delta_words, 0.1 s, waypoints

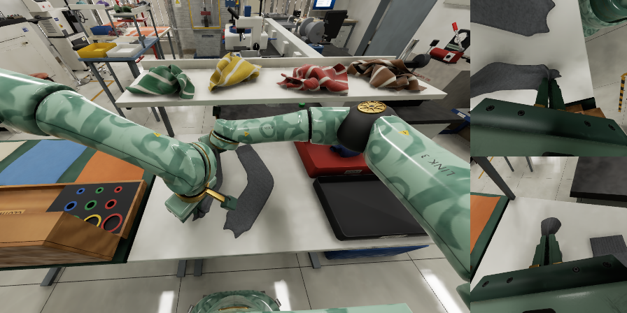R -91 415 447, -34 71 61, 88 1 47, 4. L -108 409 182, -15 98 9, -56 -1 -83, 4. Base. Head -3 48. Camera 505, 0 74 67, 100 0 0

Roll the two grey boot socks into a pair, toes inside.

R right 69 up 2 away 4 tipaway 0 open 1 L right 70 up 3 away 2 tipright 1 close 4 B500501500 E499500
